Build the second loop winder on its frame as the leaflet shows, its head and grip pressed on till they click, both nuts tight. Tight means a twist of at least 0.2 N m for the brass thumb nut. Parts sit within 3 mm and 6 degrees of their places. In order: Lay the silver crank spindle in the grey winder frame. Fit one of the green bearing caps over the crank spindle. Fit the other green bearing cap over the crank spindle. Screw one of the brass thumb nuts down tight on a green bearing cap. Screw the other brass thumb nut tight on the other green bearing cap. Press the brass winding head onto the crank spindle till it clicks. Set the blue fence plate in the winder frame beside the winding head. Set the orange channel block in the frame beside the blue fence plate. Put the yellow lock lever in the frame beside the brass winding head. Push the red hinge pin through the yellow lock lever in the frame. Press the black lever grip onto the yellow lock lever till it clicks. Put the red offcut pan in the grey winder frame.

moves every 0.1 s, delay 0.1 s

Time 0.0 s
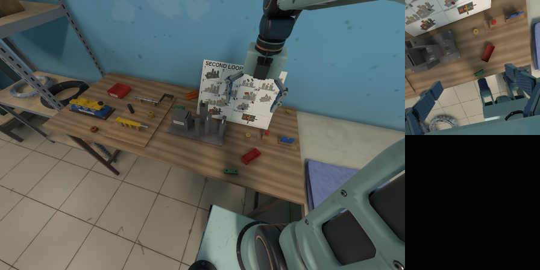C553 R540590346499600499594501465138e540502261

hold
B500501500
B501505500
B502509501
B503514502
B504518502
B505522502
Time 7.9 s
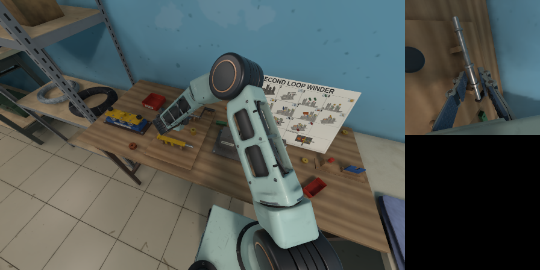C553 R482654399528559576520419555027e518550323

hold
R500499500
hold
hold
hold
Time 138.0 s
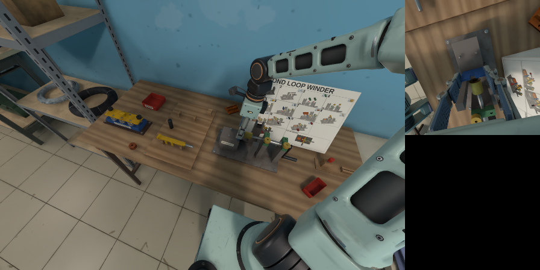C553 R543630351496600501535500594055e574515281

R499505500
R499505500
hold
hold
hold
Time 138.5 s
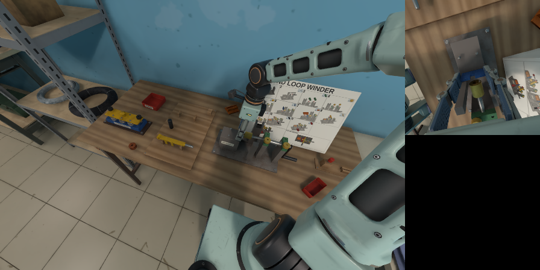C554 R542632351496600501535500594055e574516282

R499500500500500500513
hold
hold
hold
hold
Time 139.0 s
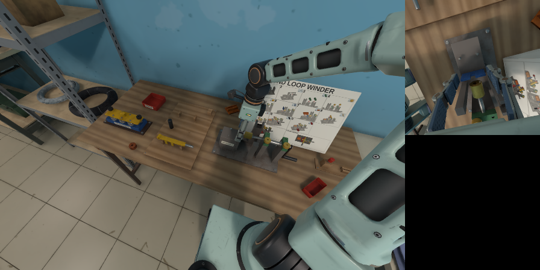C553 R542632351497600501535500594068e574516282

hold
R501496500
R501488500e502497494
R501481502
R501478504500499500500
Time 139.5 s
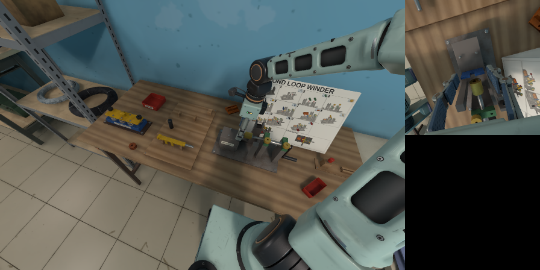C553 R542629351497600501535500594068e575515281

R500480515500496499500
R501487532501493497500
R500497547501490495474
R500504554501487494500
R500509557502484493500
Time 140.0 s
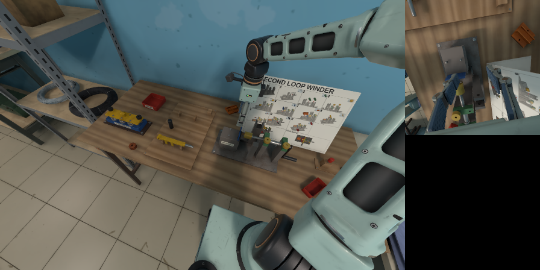C554 R543622367501600502522498597067e574519288

R501513558502483492500
R501516558501482491500e487538546
R501519557501482491500e483541544
R501524556501483491500e478544541
R501527553501483491500
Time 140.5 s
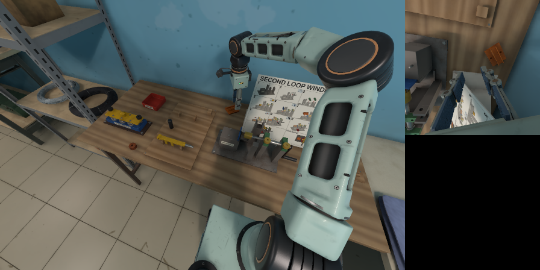C554 R543630399514599505489497599042e568539314

R502530547501485493500
R503531537501489494500
R503529525501492495500
R501523513501494497500
R501514506
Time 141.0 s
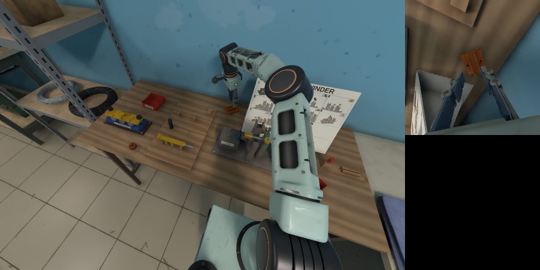C554 R545646418523597508467500595042e555562330

R501505502501499499500
hold
hold
hold
R500504501500499500500
R499509502500498500500
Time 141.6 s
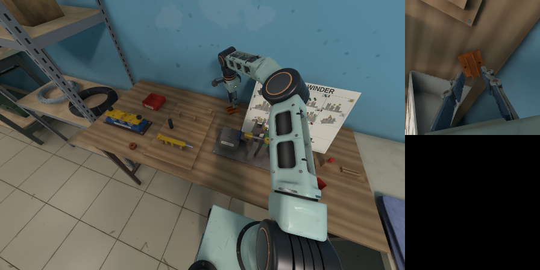C553 R545648419524597509466500594042e554564331

R500515502500498501500
R501517502500498501500
R502515502501498500500
R501510501
R501506500500500500500
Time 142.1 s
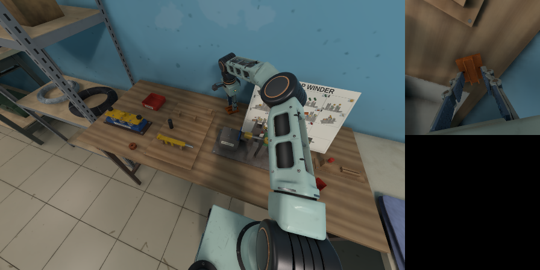C554 R545655420524597510462500593042e555568332

hold
hold
R499499500500500500460
R499499500500500500460
R500500500500500500461
